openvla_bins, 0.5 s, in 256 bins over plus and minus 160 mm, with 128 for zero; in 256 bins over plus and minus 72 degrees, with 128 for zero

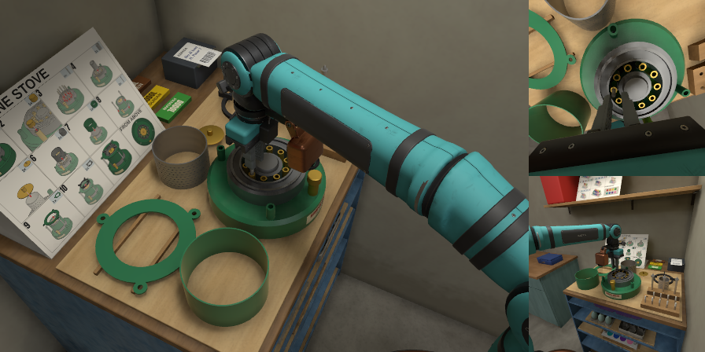R -20 -35 920, 0 65 76, 59 -61 53, 17. Camera 827, 0 -66 -75

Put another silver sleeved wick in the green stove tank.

207 91 171 128 128 128 41
